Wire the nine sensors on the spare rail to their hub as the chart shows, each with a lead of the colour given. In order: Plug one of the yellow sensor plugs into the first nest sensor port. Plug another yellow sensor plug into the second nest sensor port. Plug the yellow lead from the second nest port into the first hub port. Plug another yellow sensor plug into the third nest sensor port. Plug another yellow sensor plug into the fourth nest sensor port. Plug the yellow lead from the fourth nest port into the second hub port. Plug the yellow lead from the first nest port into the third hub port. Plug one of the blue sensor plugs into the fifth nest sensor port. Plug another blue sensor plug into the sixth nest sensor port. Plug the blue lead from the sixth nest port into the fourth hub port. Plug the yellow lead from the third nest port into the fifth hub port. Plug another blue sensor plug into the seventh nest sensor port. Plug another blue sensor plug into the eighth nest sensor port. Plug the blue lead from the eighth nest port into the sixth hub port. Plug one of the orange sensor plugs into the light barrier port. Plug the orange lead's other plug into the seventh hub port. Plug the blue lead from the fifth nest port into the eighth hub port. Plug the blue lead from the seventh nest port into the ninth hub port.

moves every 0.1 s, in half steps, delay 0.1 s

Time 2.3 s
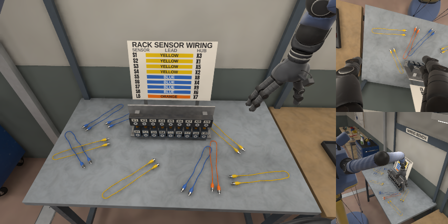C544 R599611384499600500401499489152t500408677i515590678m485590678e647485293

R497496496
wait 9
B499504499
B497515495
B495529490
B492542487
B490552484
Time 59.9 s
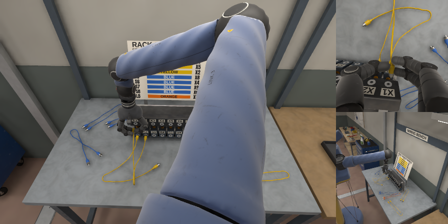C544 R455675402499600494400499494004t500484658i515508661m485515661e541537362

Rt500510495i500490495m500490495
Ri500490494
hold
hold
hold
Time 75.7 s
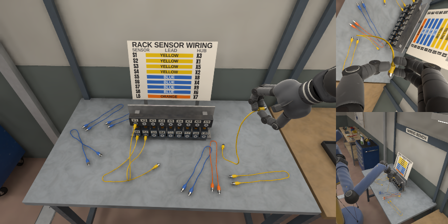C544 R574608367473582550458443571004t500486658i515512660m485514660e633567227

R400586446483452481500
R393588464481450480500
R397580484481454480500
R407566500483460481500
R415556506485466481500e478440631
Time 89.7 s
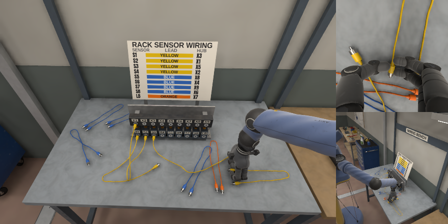C544 R578706367500600500511500401005t500485657i515512659m485514659e622562286

R499408494i500492496m500491496
R502394491t500511494i500490495m500489495
R507384488500500502500t500513493i500489494m500488494
R511374485503500503500i500488494e520476438
R514370482510500508500t500514492m500488494
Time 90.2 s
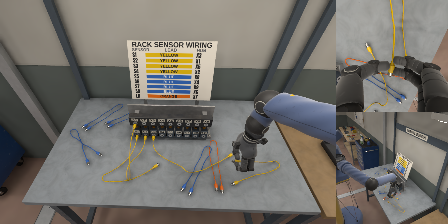C544 R580682366499600502511502401005t500485657i515512659m485514660e627557274

R514374480520500514500
R515380476525500519500
R515380476529500520500
R516378480531500519500
R516372480533500517500e502546372
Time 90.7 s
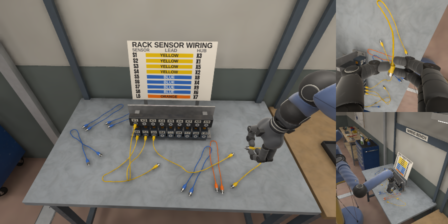C544 R584649361487597521510523403005t500485657i515512660m485514660e633560242

R516366480532500515500e495554388
R516364480530500513500e492550407
R514362482528500512500e490542426
R515360484526502512500e490536443
R511358487525502510500e491534463
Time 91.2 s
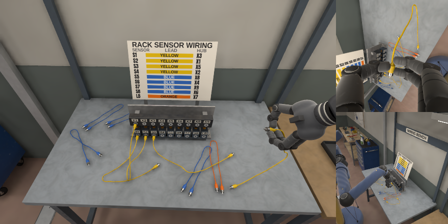C544 R588614356476585547505550413005t500485657i515512660m485514660e632572215

R510358491525500510500e493526473
R507360494523500511500e496516483
R505370497522498513500e497496480
R504384499517498512500e499476478
R504412499512496514500e499474478
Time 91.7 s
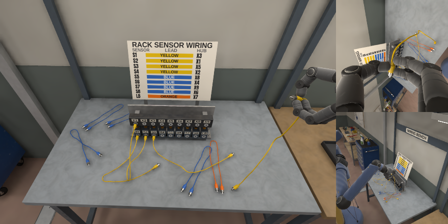C544 R591578355469570564499567426005t500485657i515512660m485514660e631575209

R502436500508496515500e501476485
R502466500e499488486
R500486500503498503500
hold
hold
